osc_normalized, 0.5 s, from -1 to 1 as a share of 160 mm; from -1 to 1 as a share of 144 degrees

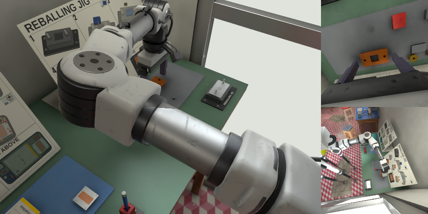R 691 -336 39, 0 -1 -100, 6 100 -1, 96. Base. Camera 397 197 546, 31 -62 -72, -88 -48 3

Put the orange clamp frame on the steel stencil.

[0.000, -0.001, -0.078, 0.000, 0.000, 0.000, -0.01, 0.000, 0.000, 0.000]
